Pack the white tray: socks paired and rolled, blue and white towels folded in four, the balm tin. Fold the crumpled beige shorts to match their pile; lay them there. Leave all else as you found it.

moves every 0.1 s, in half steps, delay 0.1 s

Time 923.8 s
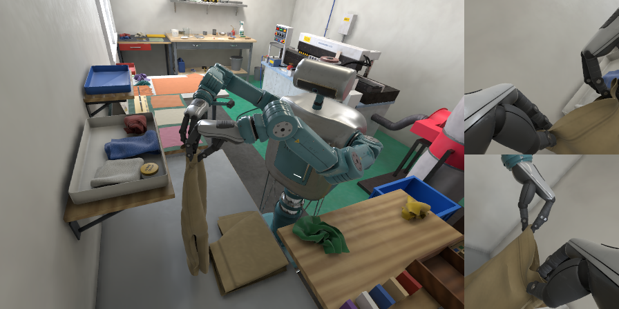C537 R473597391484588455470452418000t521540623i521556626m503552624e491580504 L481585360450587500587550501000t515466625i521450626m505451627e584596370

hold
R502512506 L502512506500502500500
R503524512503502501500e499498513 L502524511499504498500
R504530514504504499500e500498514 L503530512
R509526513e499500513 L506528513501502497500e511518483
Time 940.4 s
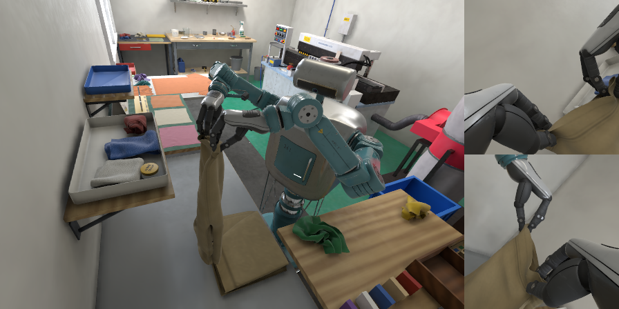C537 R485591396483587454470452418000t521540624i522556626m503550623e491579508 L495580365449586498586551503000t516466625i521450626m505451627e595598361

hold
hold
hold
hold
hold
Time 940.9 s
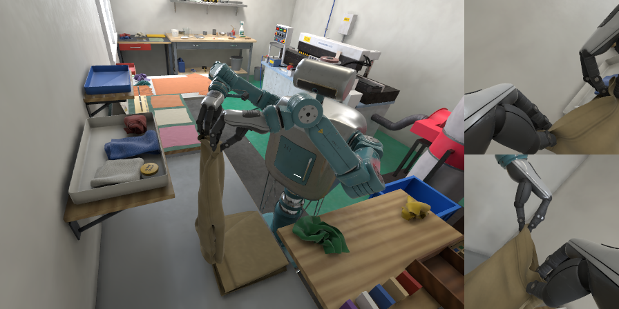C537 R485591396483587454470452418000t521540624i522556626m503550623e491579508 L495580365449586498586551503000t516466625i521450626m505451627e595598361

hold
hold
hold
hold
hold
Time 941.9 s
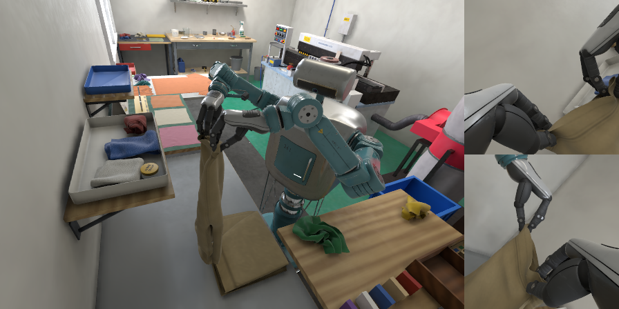C537 R485591396483587454470452418000t521540624i522556626m503550623e491579508 L495580365449586498586551503000t516466625i521450626m505451627e595598361

hold
hold
hold
hold
hold
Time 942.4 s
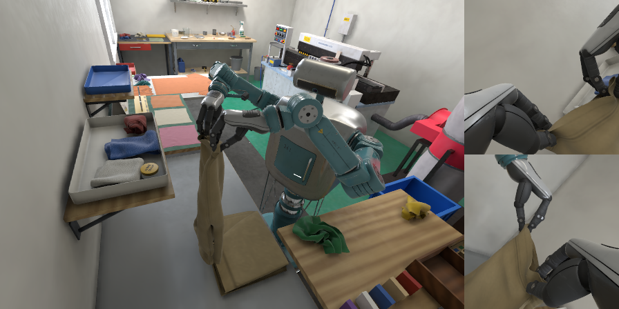C537 R485591396483587454470452418000t521540624i522556626m503550623e491579508 L495580365449586498586551503000t516466625i521450626m505451627e595598361

hold
hold
hold
hold
hold
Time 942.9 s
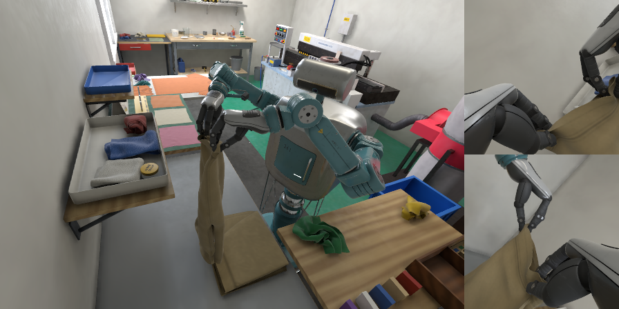C537 R485591396483587454470452418000t521540624i522556626m503550623e491579508 L495580365449586498586551503000t516466625i521450626m505451627e595598361

hold
hold
hold
R502506503 L504504502
R506514506502500499500 L507512503
R509518506 L509518503502502499500
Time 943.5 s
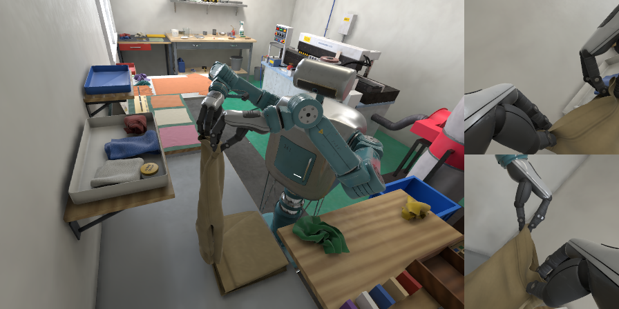C537 R486592396484588455470452418000t521540624i522556626m503550623e491580509 L496581365449586498586551503000t516466625i521450626m505451627e595600360

R511518505 L512518504
R512518504 L513518506501502497500
R515518504503500501500 L513518506
R517520503504500499500 L517520503501502497500
R520522501506500498500 L520522501499504496500
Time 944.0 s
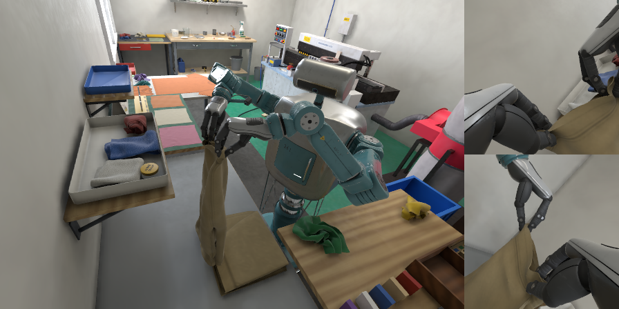C537 R489597398484588456470453417000t521540624i522556626m503550623e491581510 L498586367450587499587550502000t516466625i521450626m505451627e597603358

R524522501508502497500 L522524500500506493500
R527522501506502498500 L523524499500506493500
R527520501506502498500e506490494 L524524501500504493500
R527520501505502497500e506490494 L526522500500504493500
R529514500505502497500 L526518500501504494500
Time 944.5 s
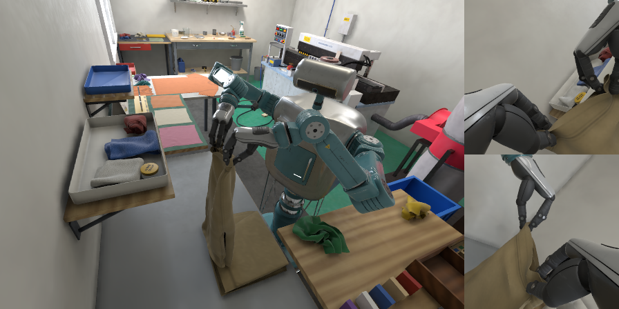C537 R496603398485591461467459415000t521540624i522556626m503550623e491579508 L505593367456590501590544498000t516466625i521450625m505451626e603607354

R529514500506502498500 L526516500501504494500
R529512500506502498500 L528516498500504493500
R529512500 L528514498
R531510499503500498500 L528512498499502496500
R531510499505502497500 L528512498500504493500
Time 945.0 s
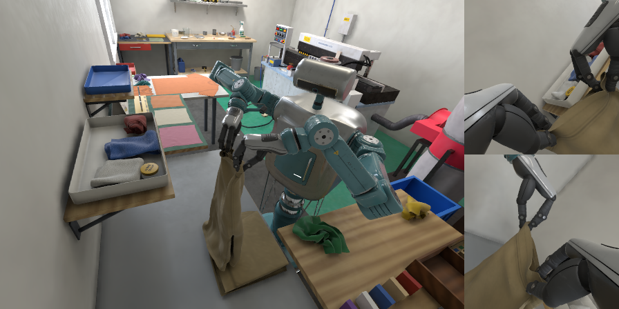C537 R503606398486593465466462414000t521540624i522556626m503550623e493578505 L512597366459591502591541495000t516466625i521450625m505451626e607609352

R529508500506502498500 L528512498500504493500
R529508497504502499500 L528512498500502493500
R528508498504502499500 L527510497500502493500
R528508498503502498500 L525508498501504494500
R528508498503502498500 L527510497499502496500
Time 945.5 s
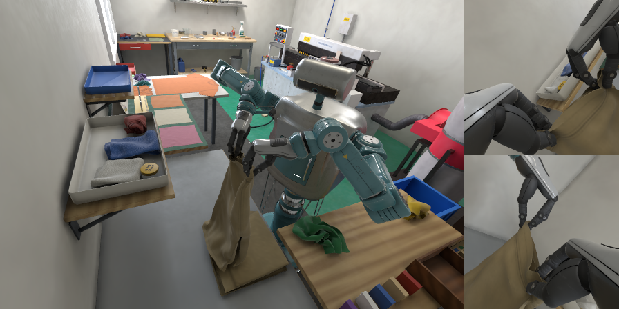C537 R511609398487594470463467413000t521540624i522556626m503550623e495576500 L520601366465594503593535492000t516466625i521450625m505451626e613611350

R525506498503502498500 L527510497499502496500
R525506498e511488488 L525510498
R525508498504500499500 L523510499501502497500
R525508498504502499500 L523508499499502496500
R525506498 L524508496
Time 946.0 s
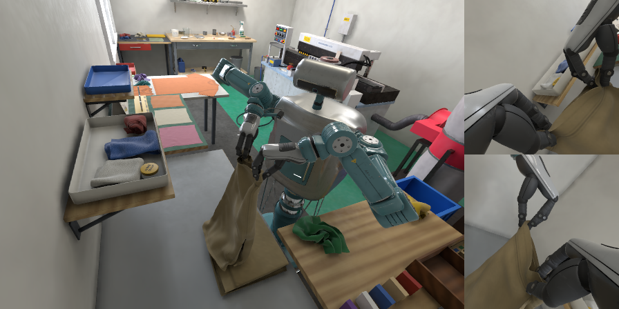C537 R518611397488595473462470413000t521540624i522556626m503550623e497573497 L527604365468595503594532491000t516466625i521450625m505451626e618613348

R525506498502502499500 L524508496501500497500
R524508496503502498500 L524508496501500497500
R522506497 L522508497499502496500
R522506497503500498500 L522508497
R522506497503502498500 L522508497501502497500e524498496
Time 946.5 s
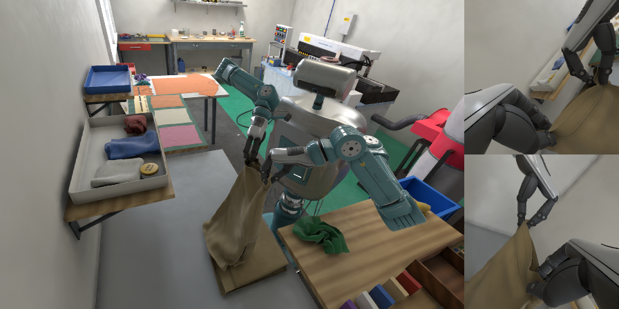C537 R524613397489596475460472413000t521540624i522556626m503550623e500572493 L533606364470595503595530490000t516466625i521450625m505451626e623614347

R522506497 L522508497501502497500
R522506497503502501500 L522506497499502496500
R522504497504502499500 L522506497
R521504496 L522506497501500497500
R519504497502502499500 L519506497501500497500
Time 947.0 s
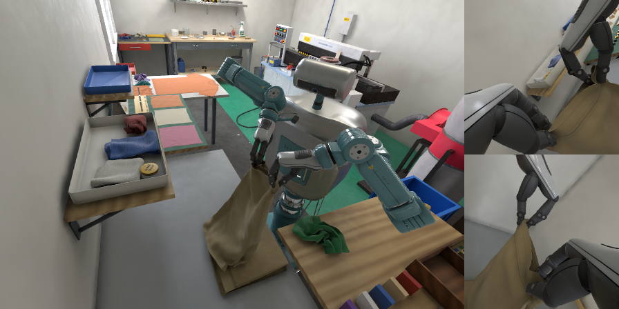C537 R530615396489597478458475413000t521540624i522556626m503550623e503570488 L539608364473596503596527489000t516466625i521450625m505451626e629615347

R512504499502500499500 L512502497
hold
hold
hold
hold
hold
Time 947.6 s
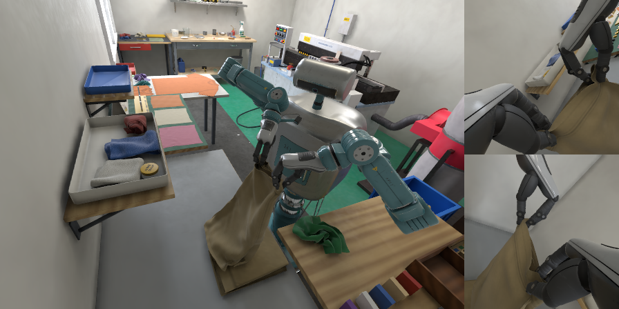C537 R532615396489597478458476413000t521540624i522556626m503550623e503570487 L541609363474596503596527489000t516466625i521450625m505451626e630615346

R500500500
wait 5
L500500500
hold
R504498499 L503498501501500497500
R507496500 L507496500
R510494501502500499500 L510494501
R510494501 L513494501
R512494499502500499500 L513494501499500498500
